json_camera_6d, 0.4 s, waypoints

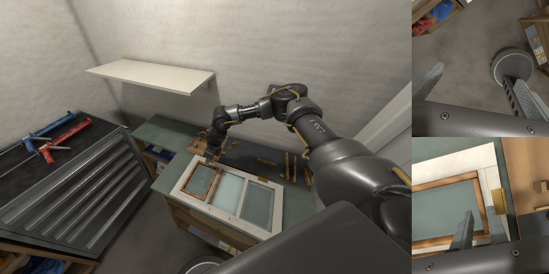R 14 124 749, -18 69 70, 41 -59 69, 22. L -592 210 246, 0 73 68, 93 -24 26, 110. Base. Head -21 43. Camera 679, 0 -73 -68
{"right": {"position": [0.014, 0.124, 0.749], "rotation": [-0.896, -0.407, 0.180, 0.409, -0.593, 0.693], "gripper": 0.022}, "left": {"position": [-0.592, 0.210, 0.246], "rotation": [-0.358, -0.636, 0.683, 0.934, -0.245, 0.261], "gripper": 0.110}, "base": [0.000, 0.000, 0.000], "head": [-0.365, 0.750]}

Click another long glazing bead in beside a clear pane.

{"right": {"position": [0.014, 0.124, 0.750], "rotation": [-0.896, -0.406, 0.180, 0.408, -0.593, 0.694], "gripper": 0.022}, "left": {"position": [-0.592, 0.210, 0.246], "rotation": [-0.358, -0.636, 0.683, 0.934, -0.245, 0.261], "gripper": 0.110}, "base": [0.000, 0.000, -0.024], "head": [-0.364, 0.750]}
